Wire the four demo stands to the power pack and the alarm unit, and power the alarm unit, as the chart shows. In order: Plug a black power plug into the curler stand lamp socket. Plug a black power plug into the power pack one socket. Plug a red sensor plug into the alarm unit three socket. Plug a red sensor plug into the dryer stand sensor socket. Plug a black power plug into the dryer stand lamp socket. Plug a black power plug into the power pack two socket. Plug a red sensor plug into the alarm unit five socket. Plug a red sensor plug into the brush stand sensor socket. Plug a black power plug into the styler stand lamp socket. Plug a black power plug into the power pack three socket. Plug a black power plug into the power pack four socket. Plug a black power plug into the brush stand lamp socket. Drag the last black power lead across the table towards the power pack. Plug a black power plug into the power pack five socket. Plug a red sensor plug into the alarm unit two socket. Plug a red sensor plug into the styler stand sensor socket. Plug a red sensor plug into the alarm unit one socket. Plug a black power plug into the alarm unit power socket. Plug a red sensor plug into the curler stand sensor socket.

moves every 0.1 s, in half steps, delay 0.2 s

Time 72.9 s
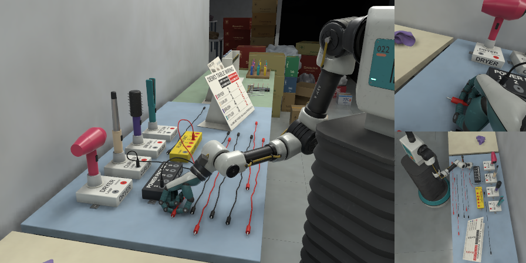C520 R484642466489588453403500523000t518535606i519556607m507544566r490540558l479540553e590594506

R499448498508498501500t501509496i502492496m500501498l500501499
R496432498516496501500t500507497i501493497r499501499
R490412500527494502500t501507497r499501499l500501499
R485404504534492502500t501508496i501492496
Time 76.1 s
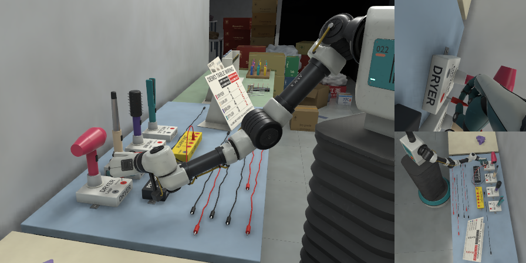C520 R438622500473545585404497471000t518535606i519556608m507545563r490543556l478542551e549579482

hold
R506498501t501507497
R508504501
R508506501
R504506499
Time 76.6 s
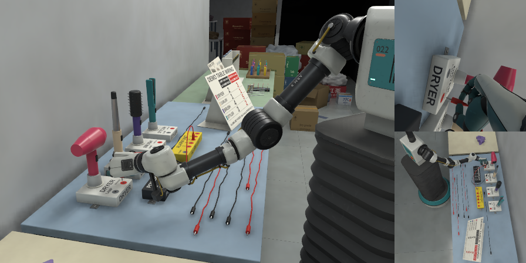C520 R438622500473546585404497471001t518535606i518556608m507545563r490543555l478542551e550579482

R503504498
R503504498
R504504499
R503504500
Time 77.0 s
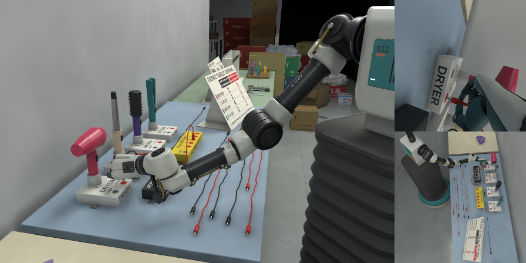C520 R439624500473545585404497471001t518535606i519556608m507545563r490543555l478542551e549579482

R503504500t501509495i502491494
Rt501511494i502490493
Rt502513493i502488492
Rt503514493i503487492
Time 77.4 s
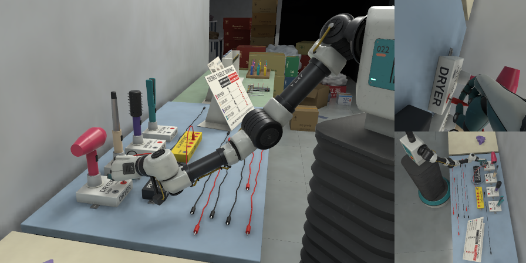C520 R439625500473545585404497471001t517535606i519556608m507545563r490543555l478542551e549579482

Rt503516491i503485490
Ri501484489
hold
hold
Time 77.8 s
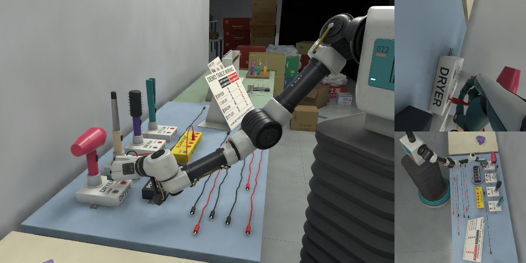C520 R439625500473545585404497471000t517535606i519556608m507545563r490543555l478542551e549579482

R504502499t504519489i504482487
R504506499t504523486i505479484
R506510501501500502500t505523485i505478483
R504512499t505524485
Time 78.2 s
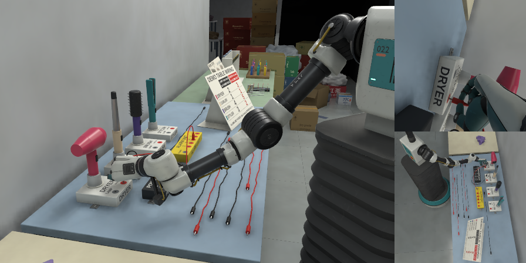C520 R439626500473546585404497471000t517535606i519556608m507545563r490543555l478542551e549579482

R504516499
R504520499
R506524501
R507526502
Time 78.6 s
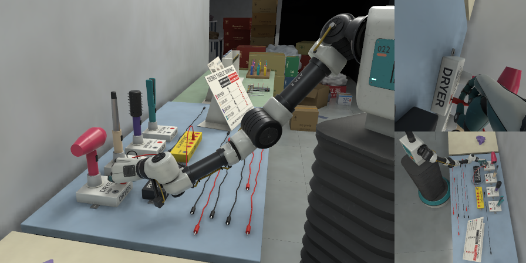C520 R439627500472544585404496471000t515536606i518557608m507545563r490543555l478542551e548578481

hold
hold
hold
R503506500
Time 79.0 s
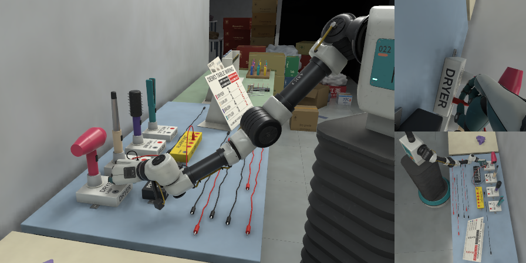C520 R439628500472545585404495471000t515536606i518557608m507545563r490543555l478542551e547577481

R503496500t504518489i504482488
R502496499t501507497i501493497
Rt500499500i500501500
R503496498503500500500t500497500i500503500
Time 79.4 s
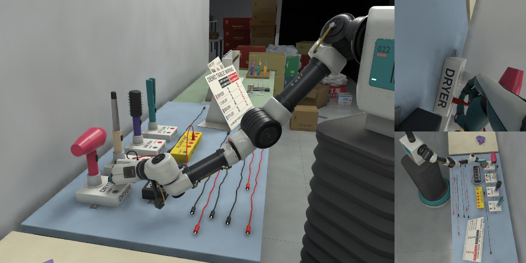C520 R439628500472545585404496471000t516536606i518556608m507545563r490543555l478542551e548578482

R505496496t500495501i500506500
R506488488t501493500i499508499m500499505r500498504l500499504
R507478482500500500500t501496500m500499506r500499503l500499503
R510466477493500498500i499502500m500500506r500498507l501498506
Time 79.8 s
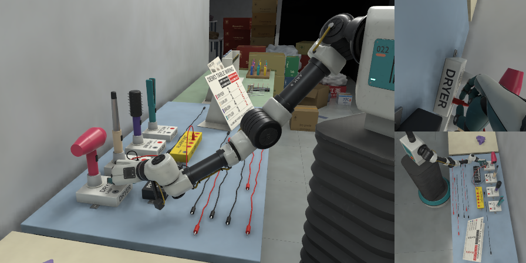C520 R439627499472544585404497471008t516530606i518562608m507544564r490542556l478541552e549578481

R512456476488500497500t501501500m500500506r500499504l500499503
R515446474479502496500i500499500m500500505l500500503
R516440475471506495500m500500504r500500502l500500502
R519434475465508494500r500500502
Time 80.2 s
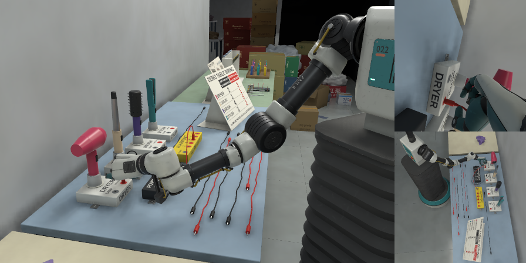C520 R441620494474552581404496471010t517529606i517565608m507544572r490541562l478540557e553582481

R521430474464508495500t500497500i499503500r500500502
R525430476464508495500r500500502l501500501
R529430478464508495500i500502500r500500502
R535434481465508494500
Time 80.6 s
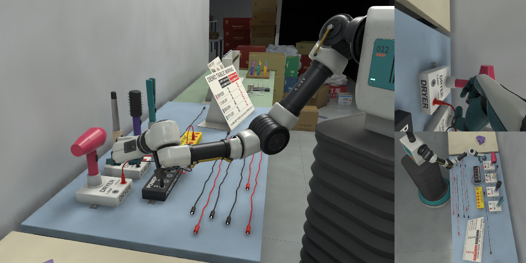C520 R445607488480572566403493478013t517527606i517567608m507544574r490540565l478539558e555583482

R543436480466510495500
R558436474476512501500
R574438469485512506500
R581454468482512503500
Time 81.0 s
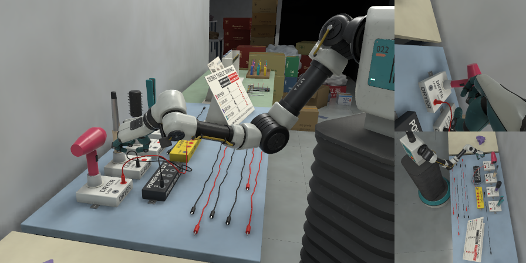C520 R454595483485586549401491486014t517526606i517567608m507544574r490541566l479539559e556584484

R579472475474512502500
R577492479467512500500
R571508484465510497500
R568520486464510495500
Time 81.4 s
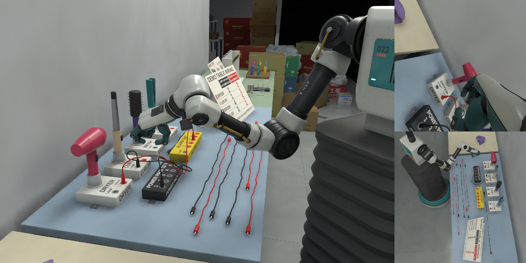C520 R471589477486593534401487495014t517526606i517567608m507544574r490541566l479539559e565589485

R563532487463510498500
R559544488463510498500
R553550490463510498500
R548558491463510498500
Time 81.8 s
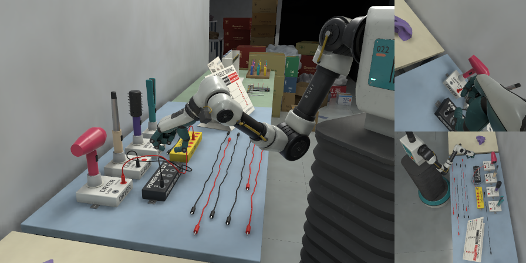C520 R482595474489599513401488504014t517526606i517567608m507544574r490541566l479539559e573592491

R545566493462510496500
R539572495462508496500
R533578497463508498500
R526584498463510498500
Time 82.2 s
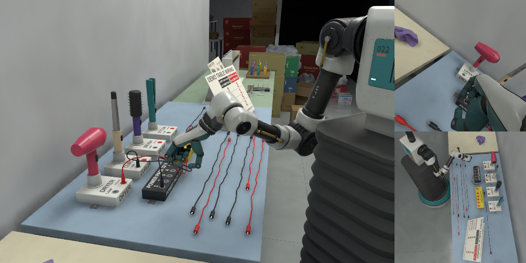C520 R493610471491598483401493514014t517526606i517567608m507544574r490541566l479539559e590593507

R522590499463510498500
R514586499467508500500
R511580502473506501500
R507558500484504499500
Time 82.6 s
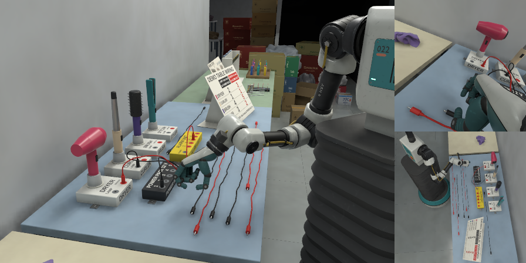C520 R497628470490591460402499521014t517526606i517567608m507544574r490541566l479539559e600591516

R503538498494502499500
R500518497
hold
hold
